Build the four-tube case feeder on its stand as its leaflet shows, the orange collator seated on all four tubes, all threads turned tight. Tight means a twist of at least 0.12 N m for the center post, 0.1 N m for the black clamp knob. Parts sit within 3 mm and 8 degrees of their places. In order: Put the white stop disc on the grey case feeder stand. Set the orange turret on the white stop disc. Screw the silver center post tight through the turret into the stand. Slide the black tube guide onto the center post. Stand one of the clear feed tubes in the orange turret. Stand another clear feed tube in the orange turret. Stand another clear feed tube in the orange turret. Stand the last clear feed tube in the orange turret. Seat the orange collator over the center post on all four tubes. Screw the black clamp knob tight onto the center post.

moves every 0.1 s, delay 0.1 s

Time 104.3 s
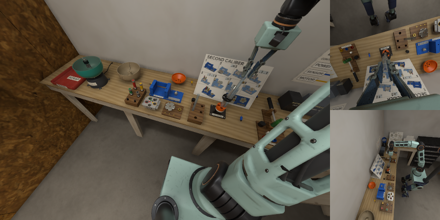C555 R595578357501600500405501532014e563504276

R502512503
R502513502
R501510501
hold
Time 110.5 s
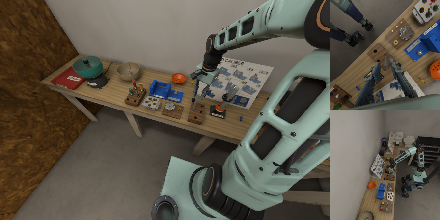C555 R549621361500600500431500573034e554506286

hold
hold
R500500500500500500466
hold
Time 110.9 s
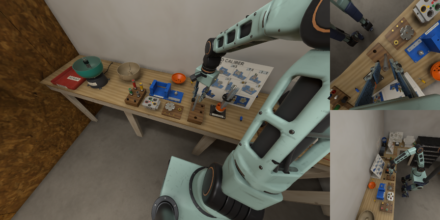C555 R549622361500600500431500573034e554506286

hold
hold
hold
hold
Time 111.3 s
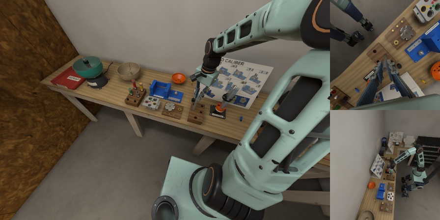C555 R549622361500600500431500573015e554506286

hold
hold
R500486500
R500470500
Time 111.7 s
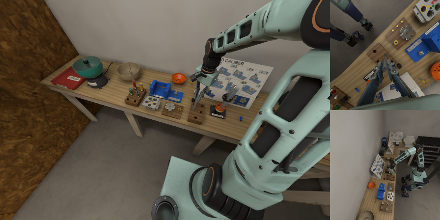C555 R549622360500600500431500573014e553506285

R500457500500501500500
R500451501500502500500
R502449501500508500500
R507450501499515500500
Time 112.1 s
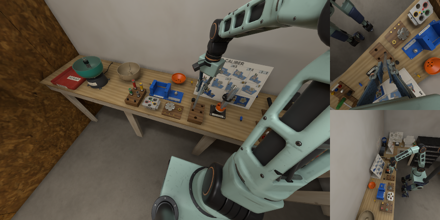C555 R549605361500600500433500574014e551503279

R521463502499521500500
R535477503499526500500
R542485504499528500500
R544488504499528500500
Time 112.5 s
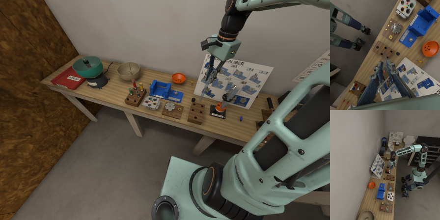C555 R560587361500600500462500593014e551502277

R545488504500528500500
R544489504500527499500
R545488505500528499500
R542489507500526499500
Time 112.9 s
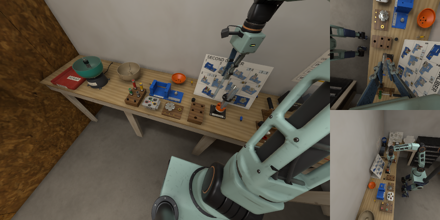C555 R577583363499600499498500600014e555504279

R533491507500521500500
R522494506500515500500e512508510
R512497503500508499500e508505505
R504499501e503501501
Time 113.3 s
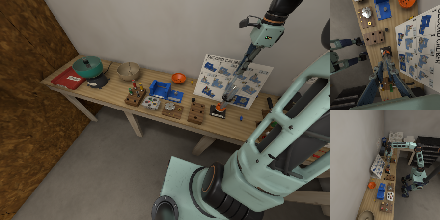C555 R592578366499600499531501595014e561507285

Re500499500
hold
hold
hold
R501506498
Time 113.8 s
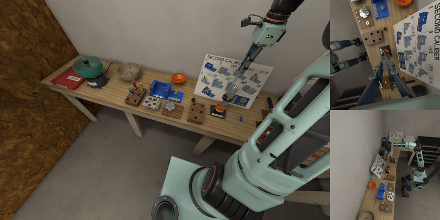C555 R592578366499600499532501595014e561507285

R501512496
R501513497
R500509499
R500505500
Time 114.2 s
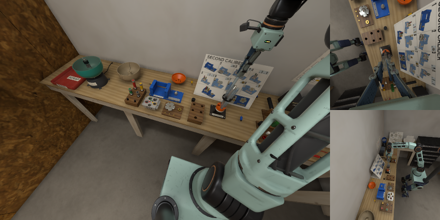C555 R593583365499600500532501595014e561507284

hold
hold
hold
R501513500
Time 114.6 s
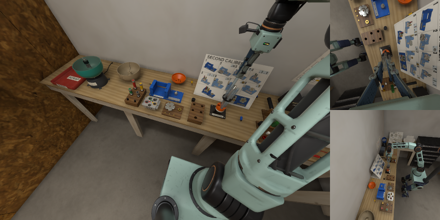C555 R593583365499600500532501595014e561507284

R501526500
R501533500
R500532500
R500531499
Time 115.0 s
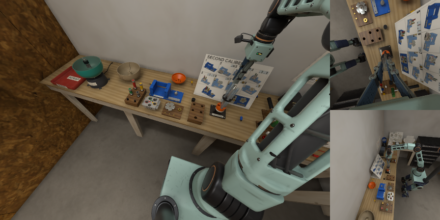C555 R593594365499600500532501595014e562508285

R500527499
R501519499
R501512500
R501506500
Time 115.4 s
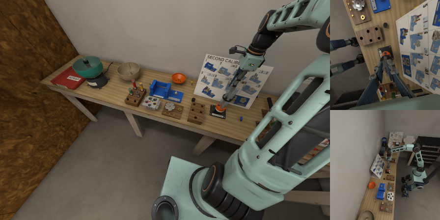C555 R593605365499600500532501595014e563509287

hold
hold
R501507500
R500513500
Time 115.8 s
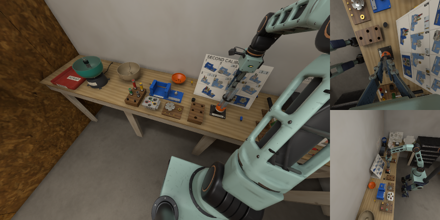C555 R593607365499600500532501595014e564509288

R500514499
R501509499
R501505499
hold
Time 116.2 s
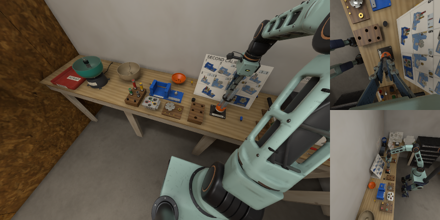C555 R593611365499600500532500595014e564510289

hold
R501501500500500500511
hold
hold
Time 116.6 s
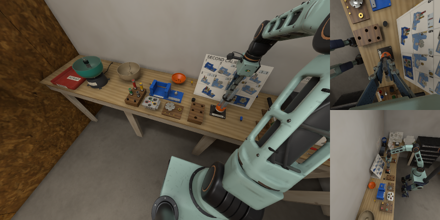C555 R593611365499600500532500595025e564510289

R500500500
hold
hold
R500485500
R500470500
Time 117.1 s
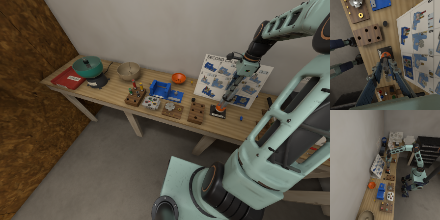C555 R593611365499600500532501595026e564510288

R498456502500496500500
R496453506500490500500
R489464514499476500500
R483479521499463500540
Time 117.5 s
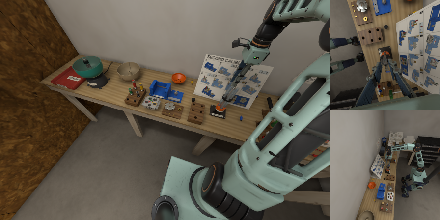C555 R592592367499600500521500598026e562508287

R479492526500456500540
R478498527500453500540e508512518
R479501525500453500540
R479501526500452501540
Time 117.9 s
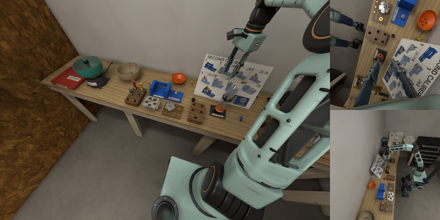C555 R583588378500600499456501590055e565513294

R478501525500453501540
R478500525500454500540
R478500524501453500540
R478501523501453500530
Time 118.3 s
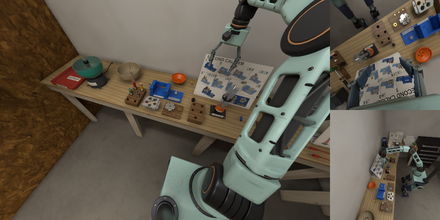C555 R574588388500600498408501539112e565520303

R479501522500453500500
R479500521500454500500
R479500518500454499500
R479500516499453498500
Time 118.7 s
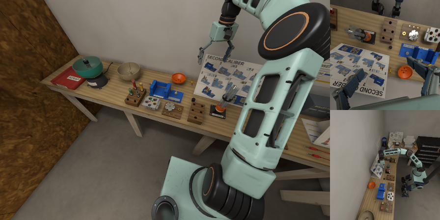C555 R564588398501600499405501469135e563527312

R479501513499454498500
R479501512499453498500
R479500509499454496500
R479501509499454495500e490506507
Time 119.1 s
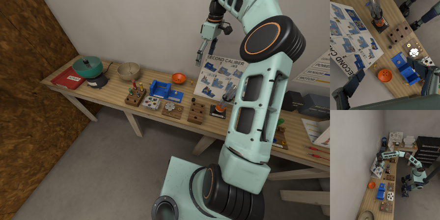C555 R555588403505600499448502414135e557532318

R479505512500454493500e492503504
R480508517503454491500e492499501
R479513524506455488500e492496498
R480517530509456486500
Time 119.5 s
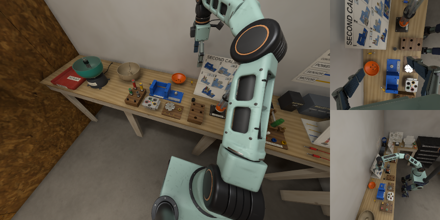C555 R546591410516598508515506401135e554533319

R481523537513458484500
R482526542516460484500
R482527544518461484500
R483528544519462484500
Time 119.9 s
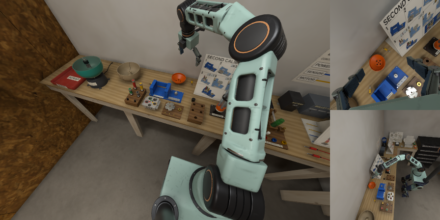C555 R538601427525589539572510432135e553531318

R484532542519462485500e509505502
R485538537518464487500e511510506
R491544523515472492500e508510506
R494550509512479496500e502511507
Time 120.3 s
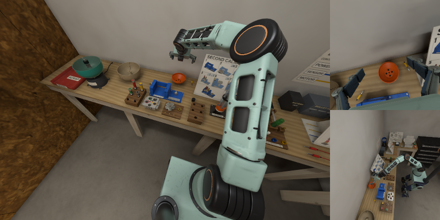C555 R532616444513570570598501481135e556535320

R497554501508486499500
R499553499504491501500
R501541500502496501500
R502529499
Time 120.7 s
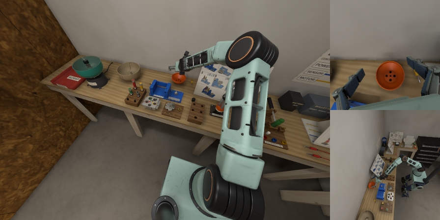C555 R531638445500562578600500500135e560545326

R501515499501500501500
R501505500
hold
hold
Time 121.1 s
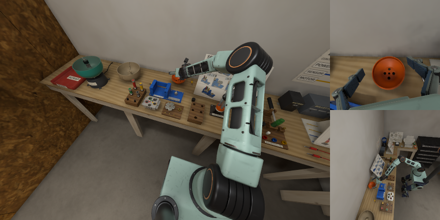C555 R531643445499561579600500500135e562548327

hold
hold
R502503501497506500503
R503506503493512500500
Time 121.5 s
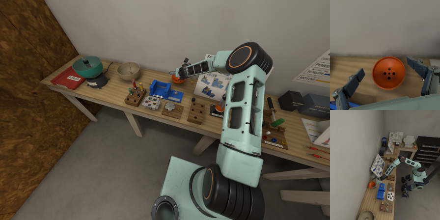C555 R531644445502563578600501497137e559548327

R500506504492514501500
R501505504493514501500
R502507503492514501500
R501511502492513500500
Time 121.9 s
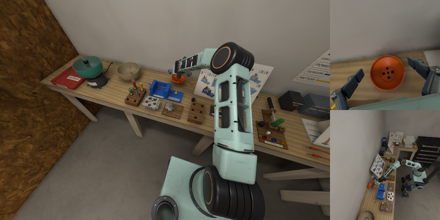C555 R532647447516572568597501476138e549551331

R500516501494510500500
R500521500497506500500
R500521500
R501517500
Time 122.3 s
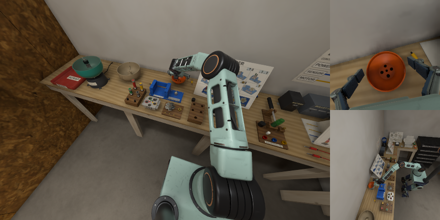C555 R532655447522576562594499466138e545558334

R500509500
hold
hold
R500500500500500500474
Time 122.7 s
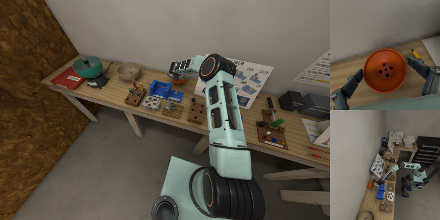C555 R532657447522575562594500467138e545560334

hold
hold
hold
hold
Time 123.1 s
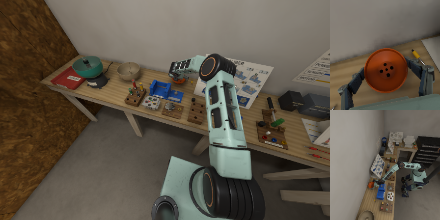C555 R532657447522575562594500467123e545560334

hold
hold
hold
R500487500
R500472501e507486495
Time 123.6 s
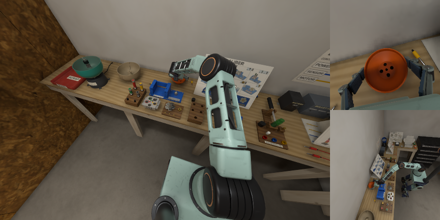C555 R532657447522575562594500467122e545558334

R500457500
R502452498
R505453489
R510457478
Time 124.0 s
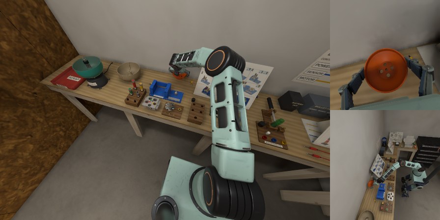C555 R532639446522575562594500467122e549547329

R515467467500501500500
R519476459499502500500e516460470
R520482456
R521483455499502500500
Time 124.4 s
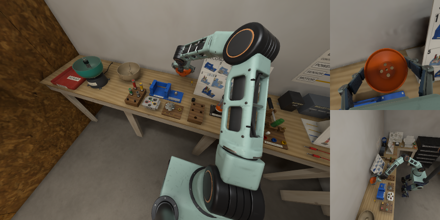C555 R539626431523575562594500466122e555529316

R520483455
R520482454
R520483455499501500500
R521483455499502500500
